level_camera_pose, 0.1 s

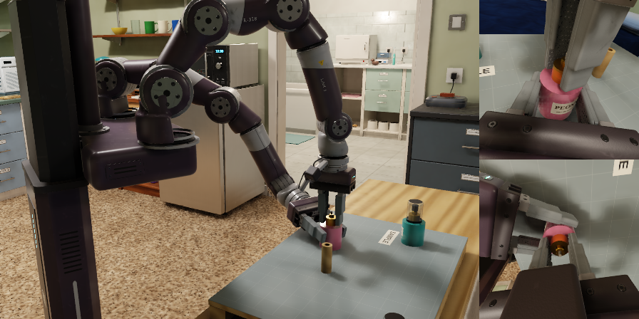R 208 417 1011, 0 100 1, 87 0 -49, 28. L 210 454 1009, 46 24 -86, -88 1 -47, 50. Base. Camera 1189, 0 26 97, 100 2 0
R552604503500600501587500451028 L552614502546524414412501453050 B500500500

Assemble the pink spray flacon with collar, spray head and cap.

R552604503500600501585500447000 L552614502546524415412501453042
